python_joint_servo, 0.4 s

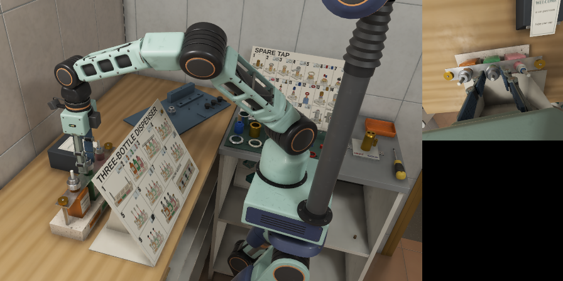R joints -46 43 -43 83 31 66 165, 565 175 1017, 0 0 -100, 21 -98 0, 41. Torso joints 392. Base. Camera -11 902 1722, 23 -79 -57, -95 -32 7
arm.servo_j([-0.797, 0.753, -0.757, 1.450, 0.539, 1.149, 2.887])
arm.gripper.move(0.041)
torso.move(0.392)
base.move(0.000, 0.000, 0.000)

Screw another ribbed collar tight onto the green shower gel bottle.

arm.servo_j([-0.787, 0.755, -0.757, 1.444, 0.539, 1.157, 2.884])
arm.gripper.move(0.050)
